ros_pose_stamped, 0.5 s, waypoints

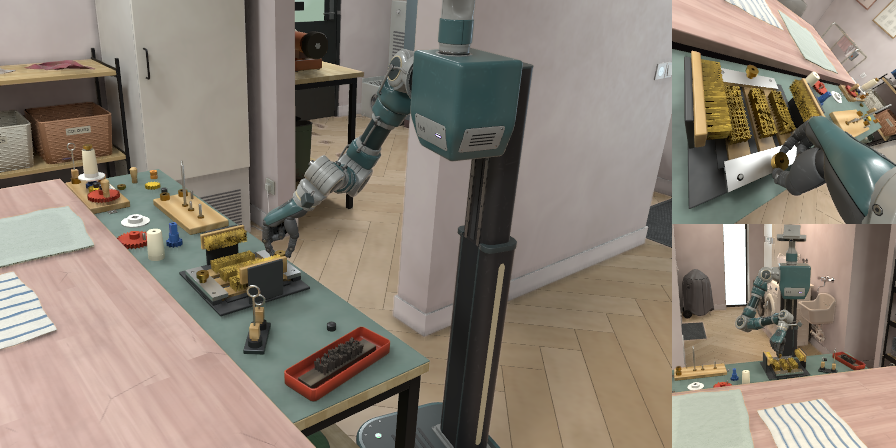R 433 -90 56, 1 2 -100, 85 -53 -1, 12, tips 13 28 124, 15 65 125, 6 45 63, -10 43 56, -22 42 51. Camera 838 1241 728, -35 -85 -40, -93 37 2
pose: {position: {x: 0.4329, y: -0.0898, z: 0.0555}, orientation: {x: -0.873, y: -0.487, z: -0.009, w: 0.008}}
gripper: {position: 0.0121}
thumb: {thumb_x: 0.0132, thumb_y: 0.0278, thumb_z: 0.1241}
index: {index_x: 0.0152, index_y: 0.0645, index_z: 0.1253}
middle: {middle_x: 0.0063, middle_y: 0.0453, middle_z: 0.0627}
ring: {ring_x: -0.0102, ring_y: 0.0426, ring_z: 0.0555}
little: {little_x: -0.0221, little_y: 0.0417, little_z: 0.0505}

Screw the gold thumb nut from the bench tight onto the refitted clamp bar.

pose: {position: {x: 0.4316, y: -0.0902, z: 0.0548}, orientation: {x: -0.858, y: -0.514, z: -0.008, w: 0.007}}
gripper: {position: 0.0175}
thumb: {thumb_x: 0.0134, thumb_y: 0.0247, thumb_z: 0.1243}
index: {index_x: 0.0151, index_y: 0.0685, index_z: 0.1256}
middle: {middle_x: 0.0062, middle_y: 0.0446, middle_z: 0.0636}
ring: {ring_x: -0.0106, ring_y: 0.0422, ring_z: 0.0557}
little: {little_x: -0.0217, little_y: 0.0417, little_z: 0.0505}
